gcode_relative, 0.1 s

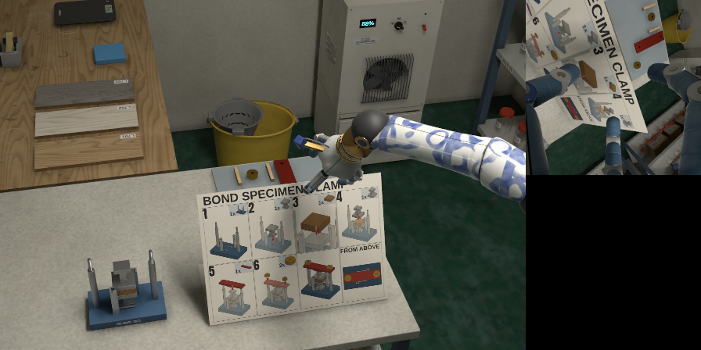R 658 -73 341, 50 -24 -83, -8 -97 24, 79, tips 0 -47 147, 41 24 147, -41 24 147. Base. Camera 70 1014 1362, 43 -64 -64, -82 -58 2

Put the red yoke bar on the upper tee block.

G91 G1 X0.0 Y0.0 Z0.0 A0.0 B0.0 C0.0 S79.2
M100 (base) 2.6 -11.8 0.7
